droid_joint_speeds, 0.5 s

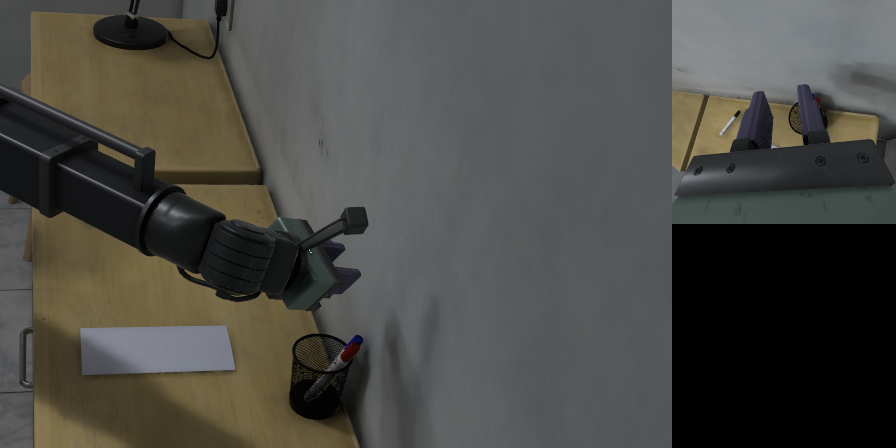R joints 46 109 109 64 -78 119, 626 -356 1019, 78 47 -42, 33 -87 -35, 29. Torso joints 626. Camera 272 -1347 1725, 28 81 -52, 96 -24 15

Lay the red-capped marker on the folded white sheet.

[0.00, 0.000, 0.000, 0.00, 0.00, 0.00, 0.69, -0.100]
